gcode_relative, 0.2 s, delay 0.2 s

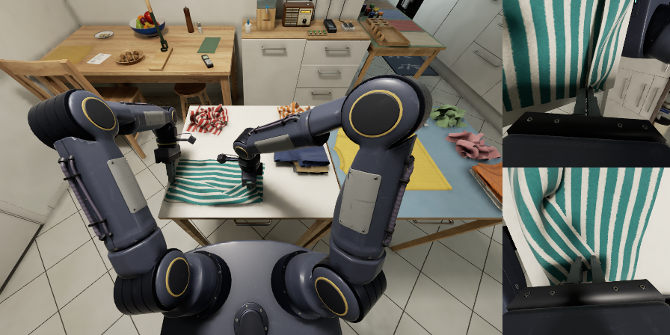R 380 7 835, 0 0 -100, 100 0 0, 15. L 392 297 847, -64 0 -77, -77 0 64, 2. Base. Head 0 56. Camera 44 1 1441, 56 0 -83, 0 -100 0

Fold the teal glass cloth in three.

T1 G91 G1 X-2.1 Y-4.5 Z-0.3
T2 G91 G1 X0.0 Y0.0 Z0.0 A0.0 B0.0 C0.0 S0.5
